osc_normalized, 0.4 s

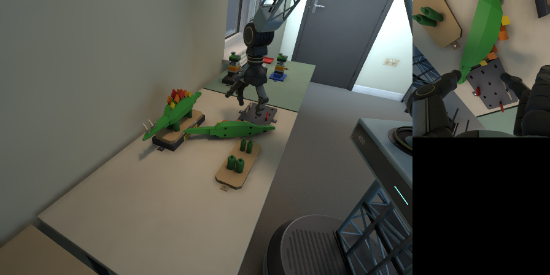R 490 -324 112, -3 7 -100, 61 -79 -7, 87, tips 0 -56 176, 30 123 159, 0 54 178, -30 125 157. Base. Camera 586 510 569, 8 -79 -61, -99 -12 2

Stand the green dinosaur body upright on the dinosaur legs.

[0.274, 0.169, 0.028, 0.151, 0.035, -0.406, -0.15, 0.000, 0.000, 0.000, 0.000, 0.000, 0.000, 0.000, 0.000, 0.000, 0.000, 0.000, 0.000, 0.000, 0.000, 0.000]
